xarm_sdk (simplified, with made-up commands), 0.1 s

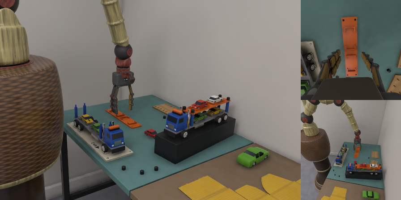R 592 42 53, 1 0 -100, 97 -23 0, 74. Base. Camera -354 -944 573, 72 62 -33, 66 -75 4
arm.set_servo_cartesian([591.7, 42.3, 53.4, 179.8, -0.3, 77.0])
arm.set_gripper_position(476)
base.move(0.0, 0.0, 0.0)

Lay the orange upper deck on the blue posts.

arm.set_servo_cartesian([591.7, 42.4, 45.8, 179.8, -0.2, 77.0])
